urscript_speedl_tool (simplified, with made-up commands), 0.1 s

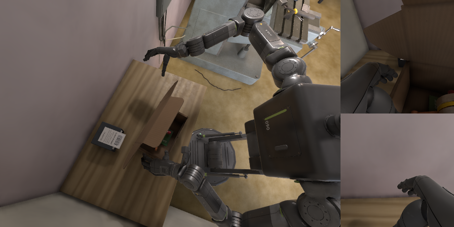R -16 654 477, -48 77 -42, -77 -14 62, 96, tips 15 -12 123, 21 106 124, 4 106 125, -13 107 122, -28 104 102. L 3 752 60, -19 84 50, 98 12 17, 90, tips 15 6 125, 21 -99 125, 4 -99 125, -12 -100 121, -27 -99 105. Base. Camera 869, 9 94 33, 100 -10 0

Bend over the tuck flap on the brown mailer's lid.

right: speedl(in_tool([-0.006, 0.018, 0.000, -0.11, -0.03, 0.09]), a=5)
right: rq_move(0)
right: set_thumb([0.000, 0.000, 0.000])
right: set_index([0.000, 0.000, 0.000])
right: set_middle([0.000, 0.000, 0.000])
right: set_ring([0.000, 0.000, 0.000])
right: set_little([0.000, 0.000, 0.000])
left: speedl(in_tool([0.054, -0.017, -0.104, 0.03, 0.06, -0.02]), a=5)
left: rq_move(13)
left: set_thumb([0.000, 0.000, 0.000])
left: set_index([0.000, 0.000, 0.000])
left: set_middle([0.000, 0.000, 0.000])
left: set_ring([0.000, 0.000, 0.000])
left: set_little([0.000, 0.000, 0.000])
set_base([0.000, 0.000, 0.00])
